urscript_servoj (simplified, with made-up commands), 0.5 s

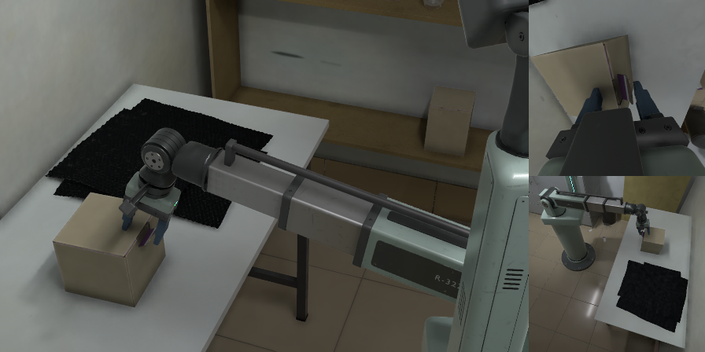R joints -71 98 123 127 2 -80 83, 307 768 895, 7 30 -95, -20 -93 -31, 59. Camera -826 400 1922, 79 9 -61, 9 -100 -2
servoj([-1.2379, 1.7076, 0.123, 0.127, 0.0367, -1.3958, 1.4519])
rq_move(96)

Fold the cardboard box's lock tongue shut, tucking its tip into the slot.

servoj([-1.2365, 1.7136, 0.112, 0.117, 0.0310, -1.4040, 1.4499])
rq_move(153)
